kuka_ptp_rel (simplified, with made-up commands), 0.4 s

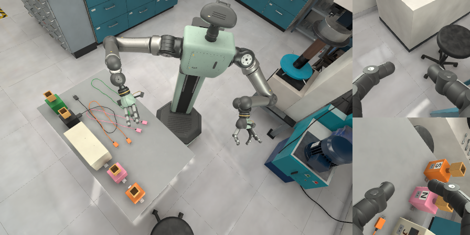R joints -31 75 51 125 -65 11 108, 491 -362 280, 58 47 -66, 74 2 67, 40, tips 0 -30 145, 23 103 129, 0 28 146, -23 103 129. L joints 36 51 -54 139 69 -97 94, 556 265 257, 81 12 -57, 15 -99 1, 39, tips 0 29 145, 23 -98 133, 0 -27 146, -23 -102 129. Torso joints 776. Base. Camera 951 -244 1220, -46 10 -88, -6 99 14

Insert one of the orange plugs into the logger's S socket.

R: PTP_REL {A1 -2.74, A2 -11.20, A3 -15.18, A4 -13.16, A5 12.25, A6 0.84, A7 21.22}
R: GRIP(40.2)
L: PTP_REL {A1 -0.18, A2 -0.02, A3 -0.01, A4 -0.03, A5 0.16, A6 0.19, A7 -0.13}
L: GRIP(39.5)
SET_torso({t1 1.0})
